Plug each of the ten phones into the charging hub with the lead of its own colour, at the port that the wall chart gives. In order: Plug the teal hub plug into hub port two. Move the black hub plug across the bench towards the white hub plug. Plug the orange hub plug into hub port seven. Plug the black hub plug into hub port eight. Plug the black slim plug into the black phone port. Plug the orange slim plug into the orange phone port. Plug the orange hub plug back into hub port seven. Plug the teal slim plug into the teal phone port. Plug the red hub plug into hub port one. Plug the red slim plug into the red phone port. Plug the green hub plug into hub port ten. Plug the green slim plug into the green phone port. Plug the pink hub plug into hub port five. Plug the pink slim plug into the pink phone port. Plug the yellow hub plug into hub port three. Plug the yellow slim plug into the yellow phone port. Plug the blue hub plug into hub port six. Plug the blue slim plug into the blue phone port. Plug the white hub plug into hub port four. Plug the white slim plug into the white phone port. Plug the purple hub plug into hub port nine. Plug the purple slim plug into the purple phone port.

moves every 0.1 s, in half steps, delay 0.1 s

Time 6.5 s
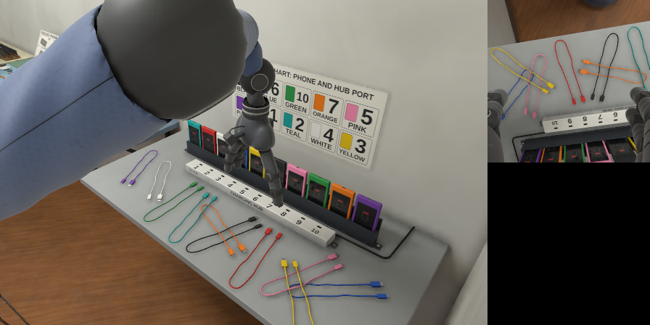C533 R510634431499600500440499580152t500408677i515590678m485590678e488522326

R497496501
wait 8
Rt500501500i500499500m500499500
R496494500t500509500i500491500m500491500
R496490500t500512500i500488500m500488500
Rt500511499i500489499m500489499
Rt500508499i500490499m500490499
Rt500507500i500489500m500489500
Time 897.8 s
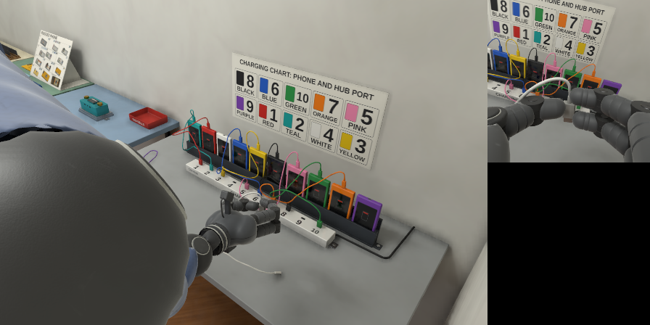C533 R513644420552524582586485451006t500485659i515510661m485515661e481535282

R428564602
R433564604
R438560603502502501500e535638577
R444554604503506502500e530638585
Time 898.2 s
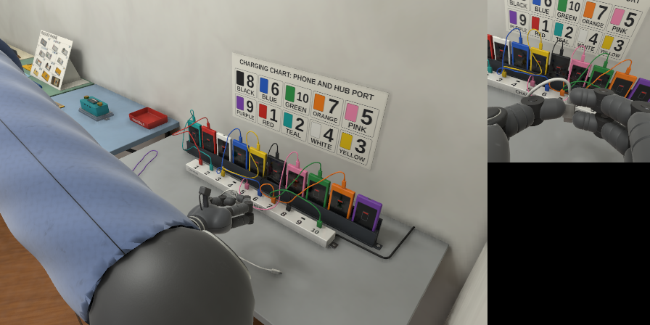C533 R499658441550526583587485452006t500485659i515510661m485515661e490562294

R450550603505508503500
R451548601505510503500
R452548599508510502500
R453546597510510503500e487630598
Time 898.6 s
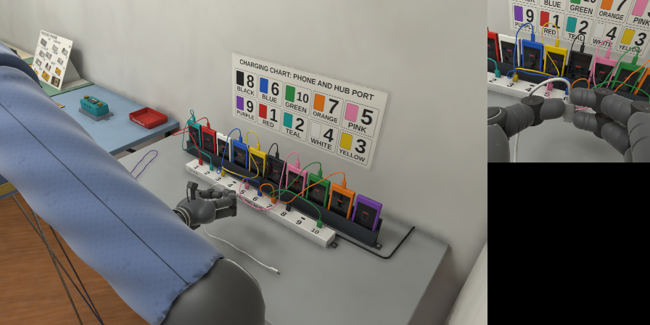C533 R489669463554523581584489447006t500485659i515510661m485515661e494592313

R454548598510512503500e482624602
R458546600510512503500
R472544608510512503500e450618586
R493540620510510503500e451604585
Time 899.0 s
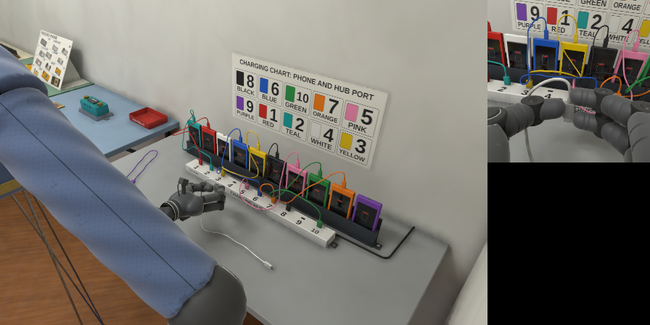C533 R481680484560519578580495440006t500485659i515510661m485515661e490620335

R522530620508508502500e474570588
R549518614506506501500e500536587
R558508594503504502500e514508570
R553504573e518496549
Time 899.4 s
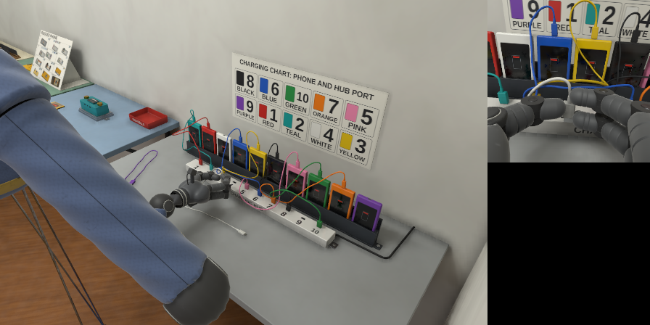C533 R487686508564514575576500435006t500485659i515510661m485515661e483637354

R540498547e517490530
R526496528
R509496512
hold
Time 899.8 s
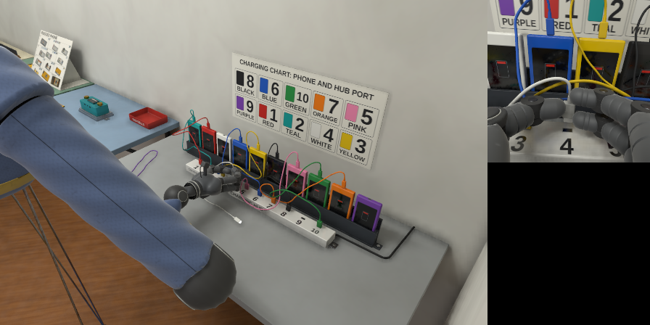C533 R495686518564515575576500435006t500485659i515510661m485515661e485637362

hold
R497496501
hold
hold
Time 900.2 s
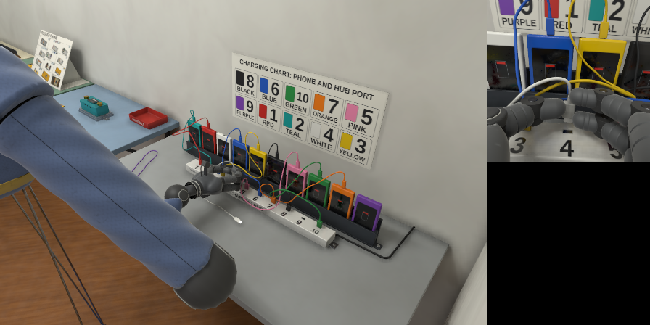C533 R495686518564515575576500435006t500485659i515510661m485515661e485636362

hold
hold
hold
hold
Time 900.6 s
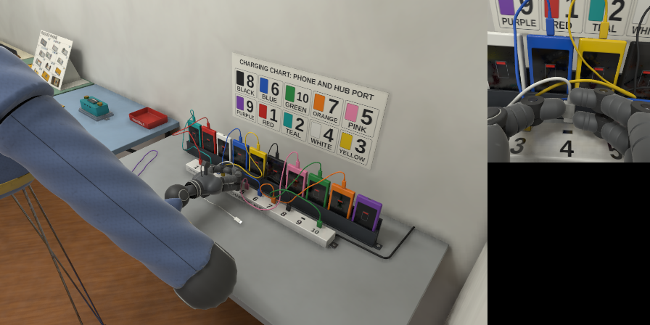C533 R495686518564515575576500435006t500485659i515510661m485515661e486636362

hold
hold
hold
hold
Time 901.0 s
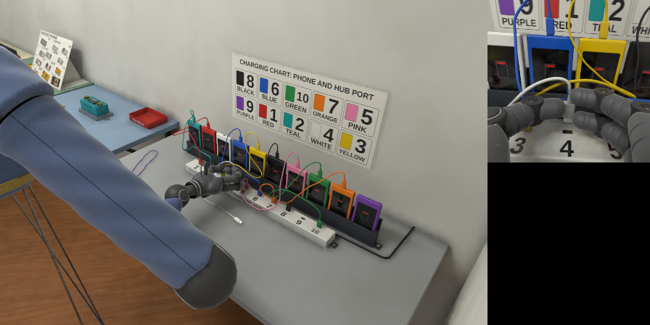C533 R495686518564515575576500435006t500485659i515510661m485515661e486636362

hold
hold
R498500499502498501500
R499504497503494504500
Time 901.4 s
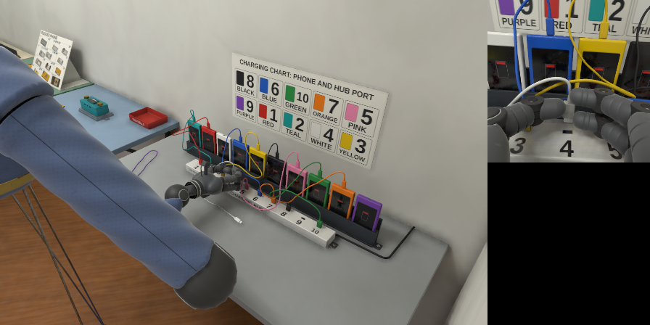C533 R495686518564515575576500435006t500485659i515510661m485515661e486636362

R500506496502492505500
R500508496502492505500
R497508496502492505500
R497508498
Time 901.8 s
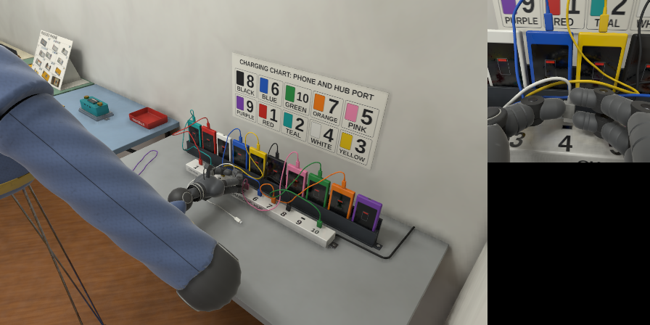C533 R495689517559516579579504439006t500485659i515510661m485515661e487634359

R498506499
R499504502
R499502502
R499502502
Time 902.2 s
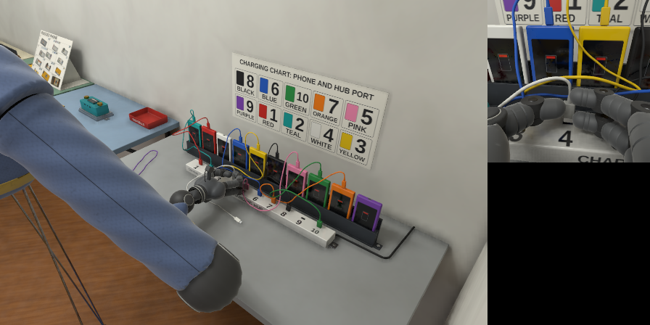C533 R495690517558517580580505440006t500485659i515510661m485515661e488633358

R499500502
R499498502
R499498502
hold
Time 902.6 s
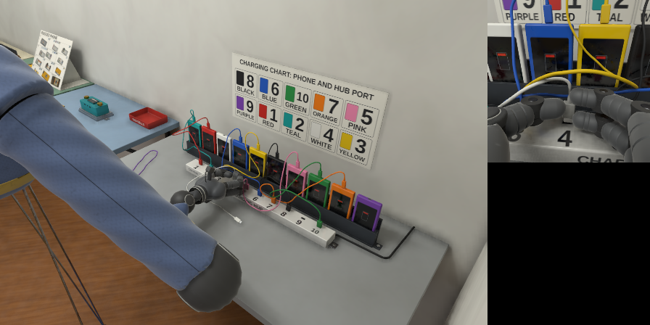C533 R496691517558517580580505440006t500485659i515510661m485515661e488633359

R498498503
R498500503
hold
hold
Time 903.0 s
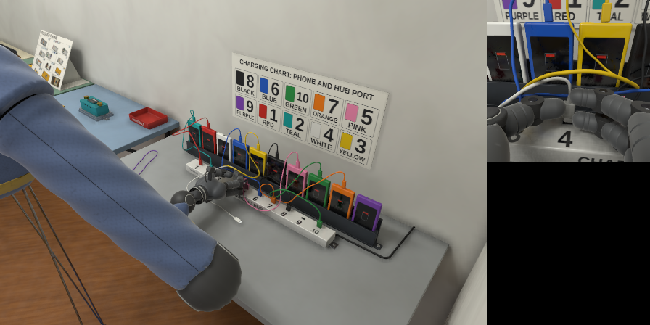C533 R496691518558517580580505440006t500485659i515510661m485515661e488633359

hold
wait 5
R498500499t500515490i500487492m500485492
R498506499t500521485i500482488m500480488
R497514501t500522485
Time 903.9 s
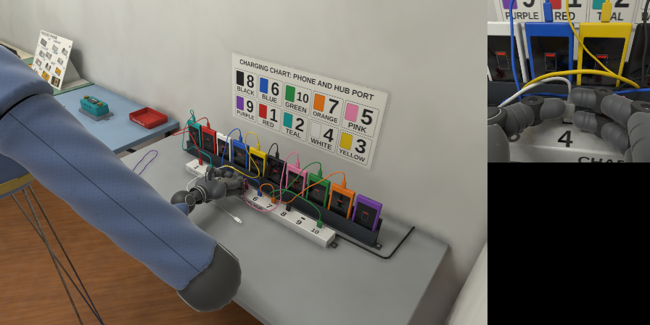C533 R496691518558517580580505440006t500485659i515510661m485515661e487633359

R497520501i500481488
R497522501
R499518502494500499500m500479488
R498518503489500499500
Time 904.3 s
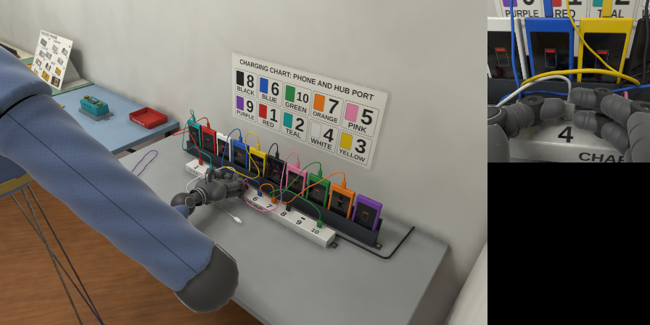C533 R496693518558516580580505440005t500485659i515510661m485515661e487634359

R497516505488500498500
R495516504489498499500
R496516500493498501500
R495516497496500500500
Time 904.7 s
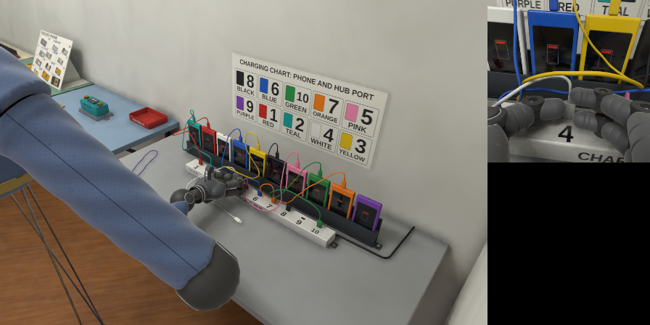C533 R495693518558522578580499440005t500485659i515510661m485516661e488633360

hold
hold
hold
hold
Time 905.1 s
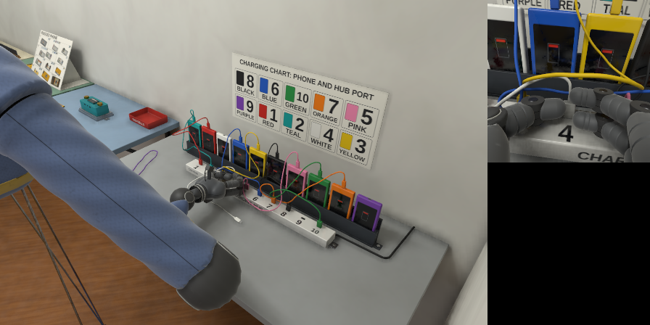C533 R495694518558522578580498440005t500485659i515510661m485516661e488633360

R497506498t500520486i500483488m500480489
R495496497t500511492i500492493m500489493
Rt500499498i500504497m500499497
Rt500494500i500510499m500504499
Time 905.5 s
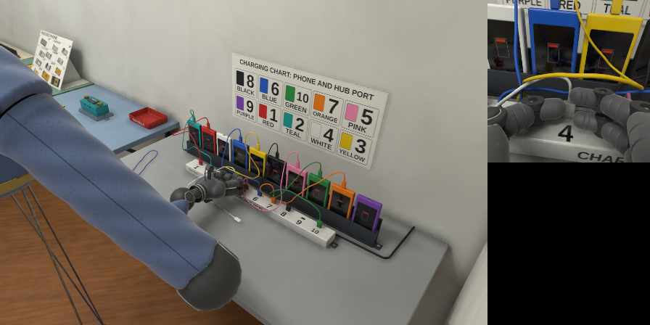C533 R495694518558523578580498441005t500485659i515510661m485516661e488633359

R495494497t500493500i500510499m500504499
Ri500508501m500505500
Rt500498501i500503501
R499498502m500501500
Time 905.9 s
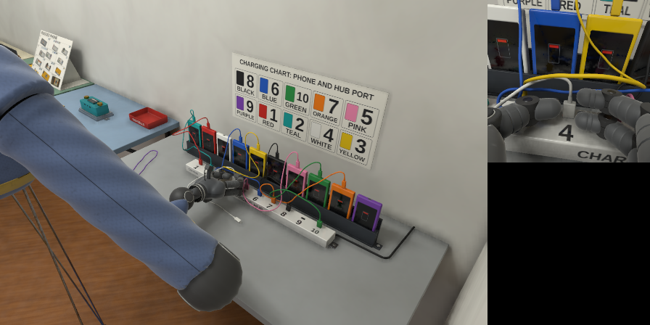C533 R495693518558523578580498441018t500479658i515519659m485519660e488633359

Rt500501500m500499500
hold
hold
hold
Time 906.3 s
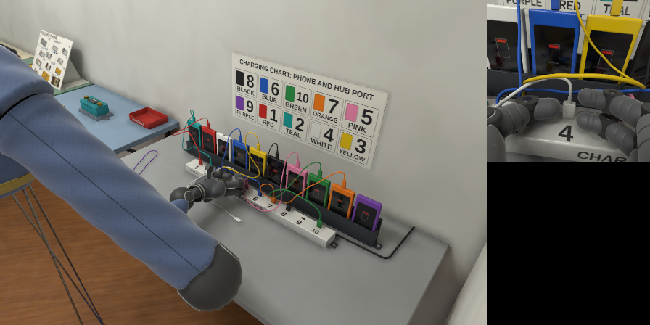C533 R495693518558523578580498440018t500479659i515520660m485520660e488633359

hold
Ri500499500
hold
hold
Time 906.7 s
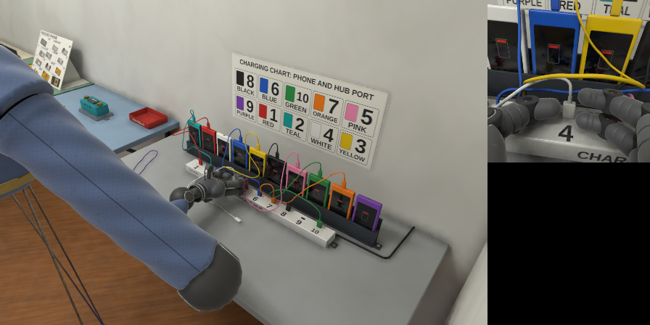C533 R495693518558523578580498440018t500479658i515520660m485519660e488633359

hold
hold
Ri500501500
R492496493i500500499
R481494480i500500499
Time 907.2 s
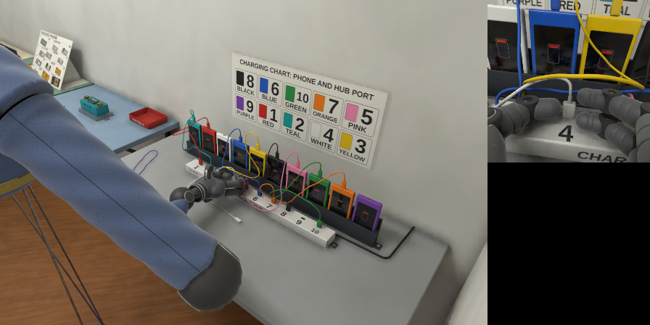C533 R495693518558523578580498440017t500479658i515519660m485519660e488633359

R465488455i500500501e498492467
R448482425i500500501e495486447
R451474415491492495500e510460428
R468468425476478489500e539416417
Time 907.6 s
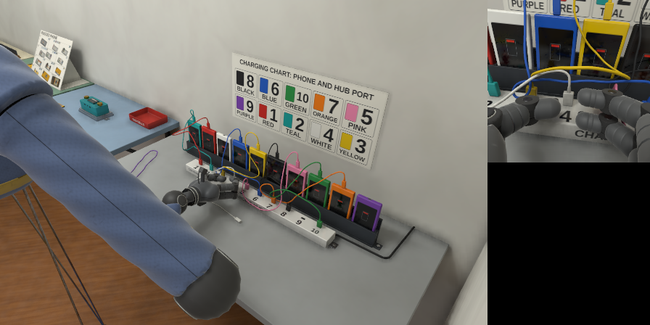C533 R489691509558524578580498441017t500479658i515519660m485519660e487632353

R486464442464464487500
R500468459458458486500
R504474472453454485500
R504476480455454486500
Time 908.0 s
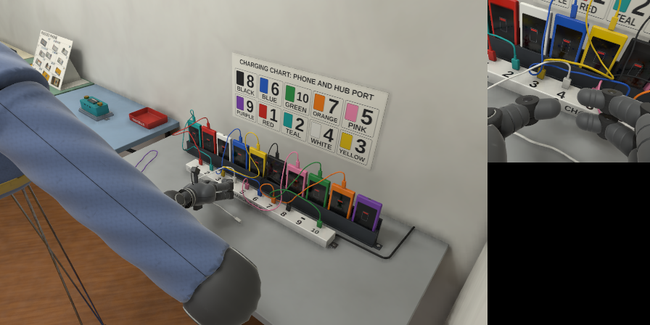C533 R485685496544537582590479461017t500479658i515519660m485519660e497612337

R504476480457452487500
R504478480458452488500
R507478479460450489500e537394491
R509480480459450491500
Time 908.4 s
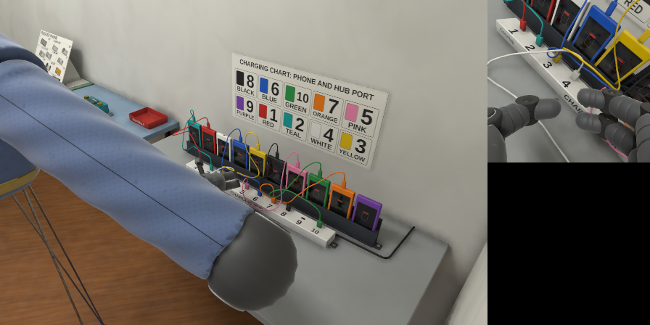C533 R485682492523557579593463500017t500479658i515519660m485519660e506588330

R512482479458450493500
R514482478455450495500
R519484474450450495500
R524484472446454495500
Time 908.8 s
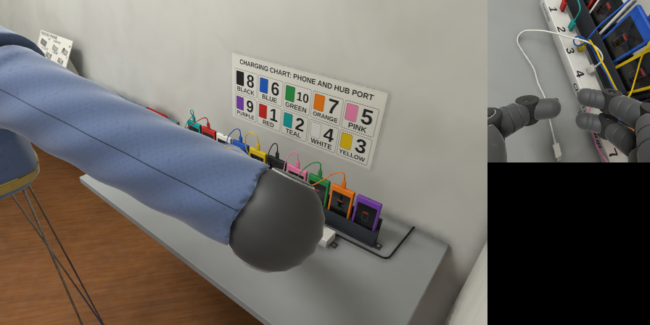C533 R487679487502576565583463541017t500479658i515519660m485519660e512573333

R527490472441460495500e548456619
R534496471435468494500
R542504471431480489500
R543512471433490485500e533474674
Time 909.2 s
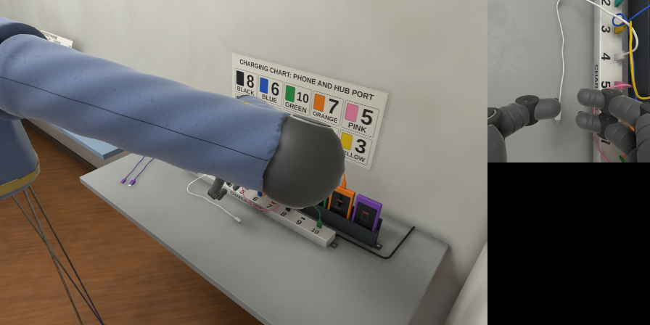C533 R492679480491595530565483574017t500479658i515519660m485519660e521564354

R536524477445500483500e522468661
R527536481459504484500e513466638
R516534488476504489500e505478590
R507524495490502494500e503486545
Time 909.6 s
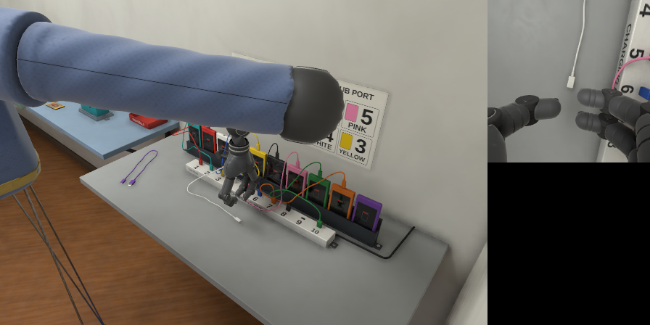C533 R500685474499600494563505578017t500479658i515519660m485519660e526558383

R502512497e501494519
hold
hold
hold
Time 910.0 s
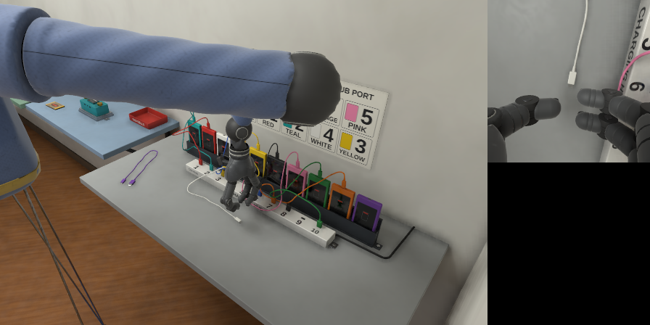C533 R501689473502599489563507577017t500479658i515519660m485519660e526556389

R493508505498502499500
R486520508498504499500t500502499i500498499m500499500
R482534513500506500500t500500501i500499500m500500501
R481544514500506500500t500503499i500497499m500498499
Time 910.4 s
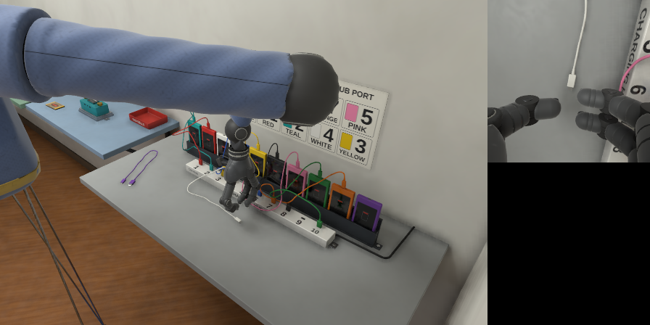C533 R500691474502599488564508576017t500480658i515519660m485519660e526558392

R483548511t500500501i500501500m500499500
R489544508501502498500i500501500
R493532505501502498500
R495518502e498508503
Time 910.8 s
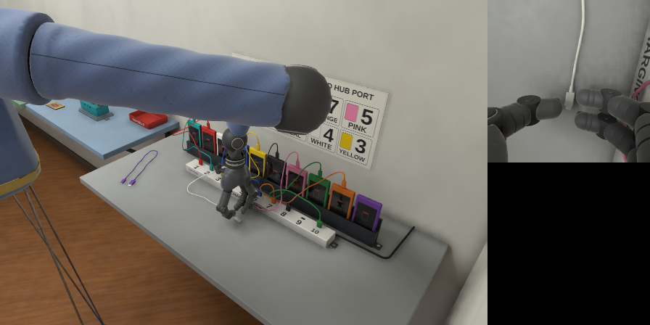C533 R498701476501599488567508574015t500481659i515518660m485518660e525565396

hold
R498500499
hold
hold
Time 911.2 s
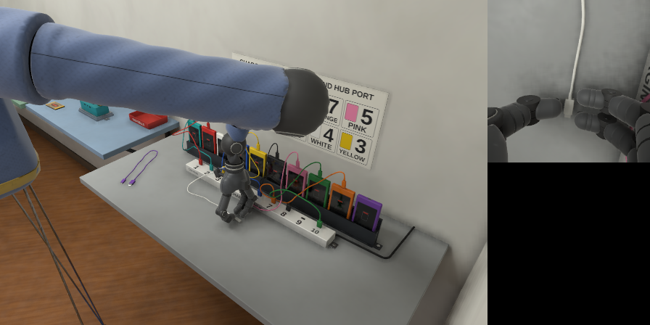C533 R497704476502599488567508574015t500480659i515518660m485518660e524566397

hold
R496502500502498501500
R496506500505498503500
R497508501
R497506501
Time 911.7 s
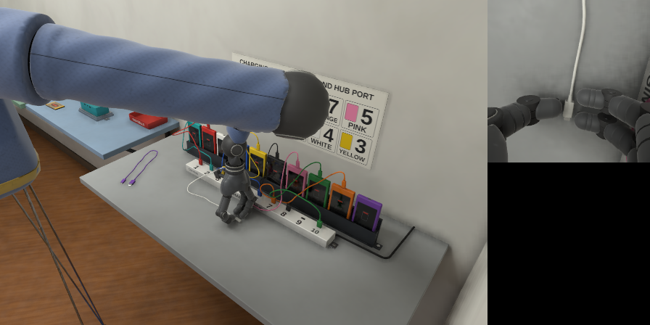C533 R497705476500600490567507574015t500480659i515518660m485518660e524566395

R496504503
R497504501
R497506501
R498496499
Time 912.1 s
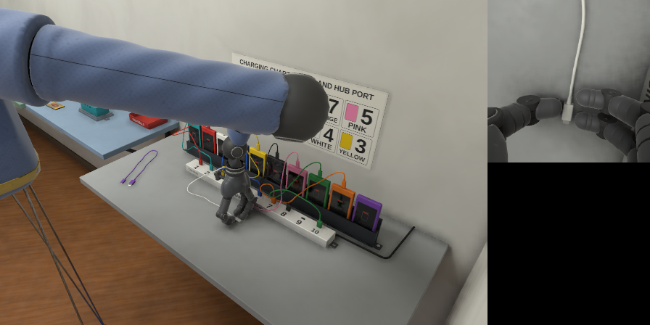C533 R497707477500600491567507574015t500480659i515518659m485518660e524567395

R497494498i500501502
hold
hold
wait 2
R495498502t500503499i500498500m500498500
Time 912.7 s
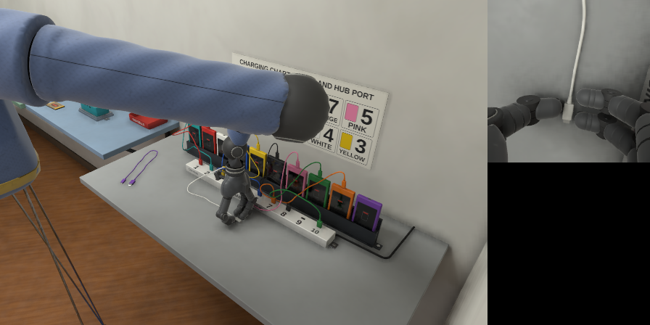C533 R497706476500600491566507574015t500480659i515518660m485518660e524567395

R495500502t500505499i500495500m500495500
hold
Rt500504500i500496500m500495500
Rt500503500i500496500m500495500
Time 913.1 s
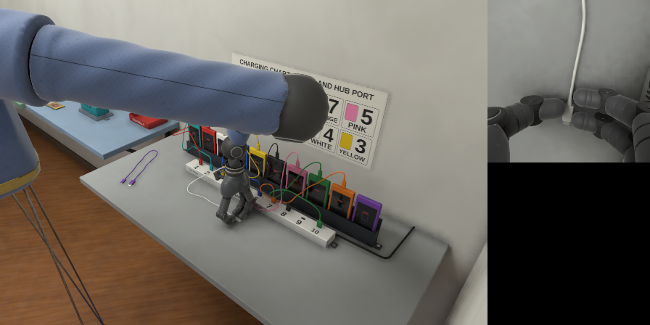C533 R497706477500600491566507574007t500485658i515514659m485514660e524567395

Rt500498500i500496501m500501500
Ri500496501
Ri500495500m500500499
Ri500495500
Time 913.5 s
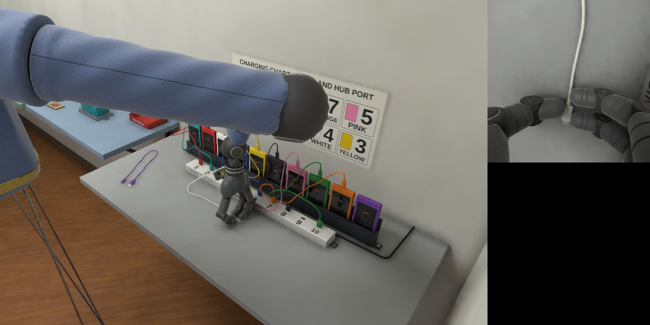C533 R497706477500600491566507574006t500484658i515510660m485514660e524567395

Ri500495500
Rt500501500i500501500
Rt500505499i500498499m500497499
Rt500508497i500496497m500494498
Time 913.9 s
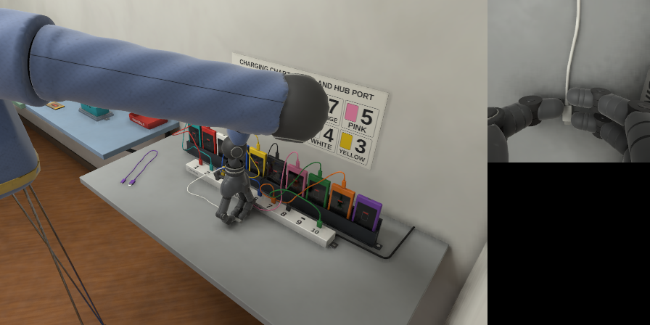C533 R497706477500600491566507574005t500483658i515507660m485514660e524567395

Rt500510495i500493496m500493496
Rt500510494i500492495m500492496
R497498501t500511495i500491495m500491496
R497496501
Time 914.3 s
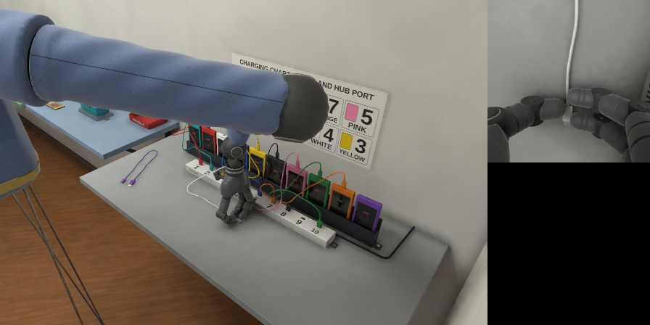C533 R497706477500600491566507574003t500485658i515507660m485513660e524567395

R497494501t500511494
R497492501
Rt500508496i500493496m500492497
hold
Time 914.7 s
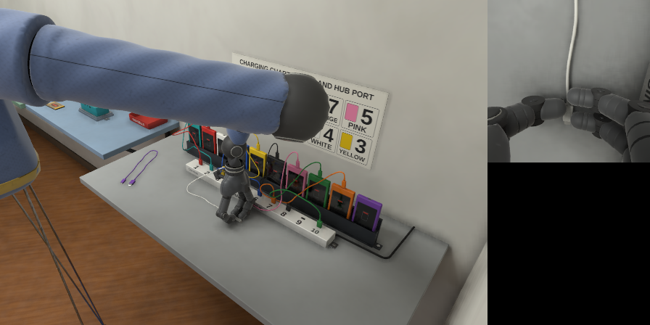C533 R497706477500600491566507574002t500486658i515507660m485513660e524567395

hold
hold
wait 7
R495498493m500493496
R490498485
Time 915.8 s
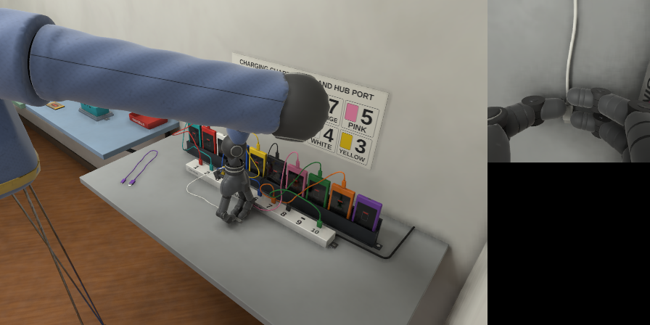C533 R497706477500600490566507574002t500486659i515507660m485513661e524567395

R489498483
R493498484
R496498491
hold
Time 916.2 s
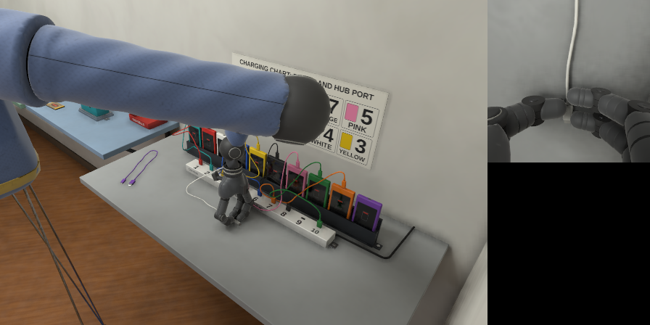C533 R496706474500600491566507574002t500486659i515507661m485513661e524567392

hold
Rt500506496i500495497m500494497
Rt500502498i500501498m500498498
Rt500497499i500508499m500503499
Rt500495500i500510500m500505500
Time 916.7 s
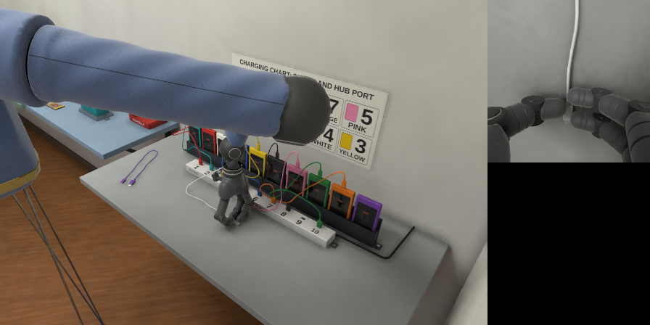C533 R496706473500600490566507574003t500485659i515508660m485513660e524567392

Rt500494501i500510501m500506500
Rt500497500i500506500m500503500
Rt500499500i500502500
hold
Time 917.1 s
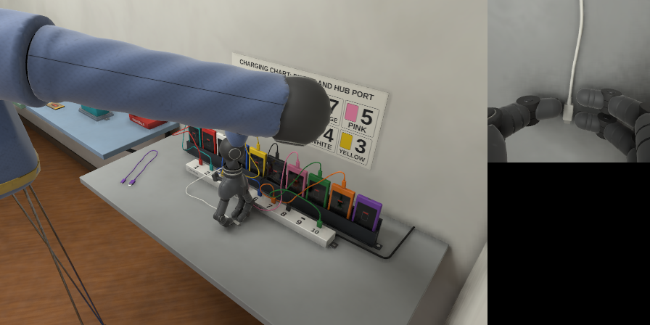C533 R495706473500600491566507574015t500480658i515518660m485518660e524567392

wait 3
R496496500
hold
R495498502
R496498500
hold
hold
R500498500t500506500i500495500m500495500
R501500498500502500500
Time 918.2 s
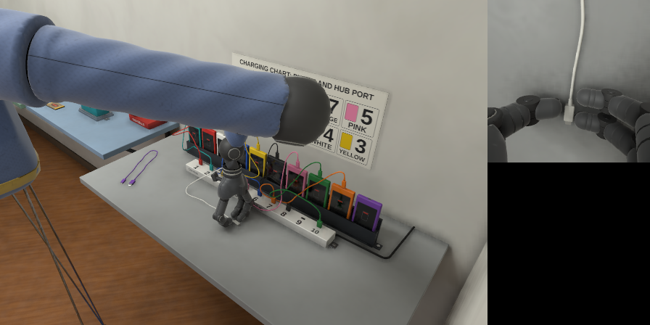C533 R495706473500600491566507574015t500480658i515518660m485518660e524567392

Ri500495500m500495500
R498500499t500504500i500495500m500495500
Rt500498500i500495500m500498500
Ri500495500m500500499
